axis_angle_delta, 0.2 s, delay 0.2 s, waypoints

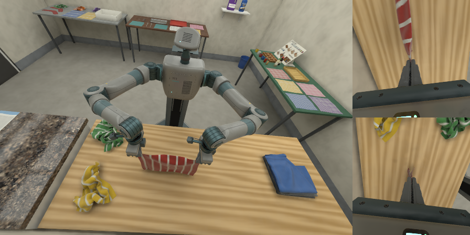R 657 -201 1055, -1 0 -100, -100 0 1, 3. L 659 128 1055, -1 0 -100, -100 0 1, 2. Base. Camera 941 -53 1752, -63 4 -77, -6 99 11

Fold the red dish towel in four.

right position: 1.3 -0.1 0.1; rotation: -0.20 0.22 -0.96 0.6; gripper: 0.0
left position: 1.2 0.1 0.0; rotation: -0.35 -0.25 -0.90 0.8; gripper: 0.1
base: 0.0 0.1 0.0
